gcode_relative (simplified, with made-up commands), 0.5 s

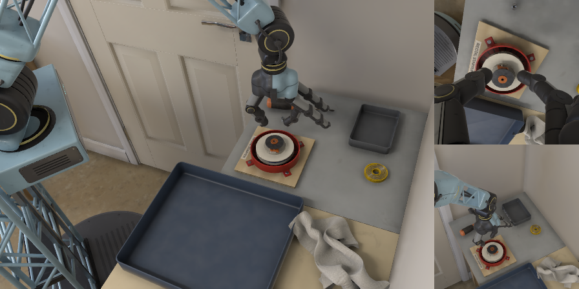R 657 -197 115, 0 0 -100, 84 -54 0, 39, tips 0 -35 176, 30 125 157, 0 28 178, -30 125 157. Base. Camera 276 -908 936, 19 65 -74, 90 -42 -14

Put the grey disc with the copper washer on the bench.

G91 G1 X-11.2 Y-13.8 Z-3.2 A0.0 B-0.2 C1.2 S34.5
M100 (thumb) 0.0 3.7 -0.3
M100 (index) 0.0 0.2 -0.1
M100 (middle) 0.0 -0.6 -0.3
M100 (ring) 0.0 -0.3 0.1
